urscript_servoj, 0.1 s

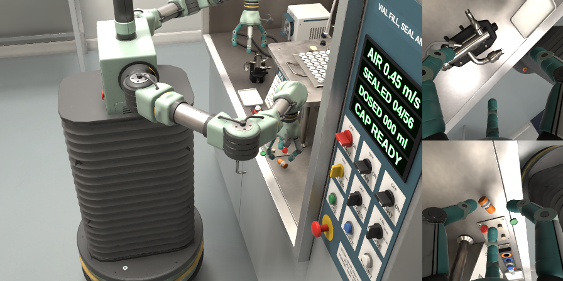R joints 92 56 -93 104 -121 106 63, 479 -302 63, -1 4 -100, -68 74 4, 52, tips 0 -35 147, 28 16 147, -30 17 147. L joints 83 47 -63 82 -135 135 -120, 533 295 146, -7 -23 -97, -28 -93 24, 121, tips 0 68 147, 59 -34 147, -59 -34 147. Torso joints 256. Base. Camera -28 -1459 1093, 18 76 -62, 98 -22 1
servoj([1.6064, 0.9691, -1.6176, 1.8197, -2.1057, 1.8472, 1.0924]) # right
rq_move(161) # right
set_thumb([0.000, -0.035, 0.147]) # right
set_index([0.028, 0.016, 0.147]) # right
set_middle([-0.030, 0.017, 0.147]) # right
servoj([1.4506, 0.8187, -1.0978, 1.4390, -2.3576, 2.3633, -2.0970]) # left
rq_move(39) # left
set_thumb([0.000, 0.068, 0.147]) # left
set_index([0.059, -0.034, 0.147]) # left
set_middle([-0.059, -0.034, 0.147]) # left
set_torso([0.256])
set_base([0.000, 0.000, 0.0000])

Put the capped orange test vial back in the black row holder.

servoj([1.5668, 0.9905, -1.5614, 1.7473, -2.0270, 1.8387, 1.1678]) # right
rq_move(186) # right
set_thumb([0.000, -0.028, 0.147]) # right
set_index([0.023, 0.013, 0.147]) # right
set_middle([-0.025, 0.014, 0.147]) # right
set_thumb([0.000, 0.069, 0.146]) # left
set_index([0.059, -0.033, 0.147]) # left
set_middle([-0.059, -0.035, 0.147]) # left
set_base([0.000, 0.000, -0.0002])
